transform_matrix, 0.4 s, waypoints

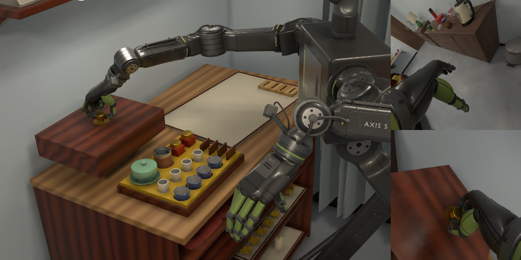R 708 -259 959, 1 -1 -100, 98 -22 1, 14, tips 17 26 107, 17 66 109, 6 45 63, -10 42 56, -22 41 51. L 342 489 1097, 0 0 -100, -92 -38 0, 96, tips 15 12 123, 21 -106 124, 4 -106 125, -13 -107 122, -28 -104 102. Base. Camera 497 1296 1750, -5 -87 -49, -99 9 -6
right matrix: 0.222 0.975 0.010 0.708 0.975 -0.222 -0.009 -0.259 -0.007 0.012 -1.000 0.959; gripper: 0.014; thumb: 0.017 0.026 0.107; index: 0.017 0.066 0.109; middle: 0.006 0.045 0.063; ring: -0.010 0.042 0.056; little: -0.022 0.041 0.051
left matrix: 0.384 -0.924 -0.001 0.342 -0.924 -0.384 -0.001 0.489 0.000 0.001 -1.000 1.097; gripper: 0.096; thumb: 0.015 0.012 0.123; index: 0.021 -0.106 0.124; middle: 0.004 -0.106 0.125; ring: -0.013 -0.107 0.122; little: -0.028 -0.104 0.102
base: 0.000 0.000 0.000

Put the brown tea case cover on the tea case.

right matrix: 0.223 0.975 0.016 0.690 0.975 -0.223 -0.004 -0.248 0.000 0.016 -1.000 1.008; gripper: 0.000; thumb: 0.018 0.037 0.102; index: 0.019 0.053 0.102; ring: -0.011 0.042 0.056; little: -0.021 0.041 0.051
left matrix: 0.383 -0.924 0.000 0.342 -0.924 -0.383 -0.001 0.489 0.001 0.001 -1.000 1.097
base: 0.000 0.000 0.001
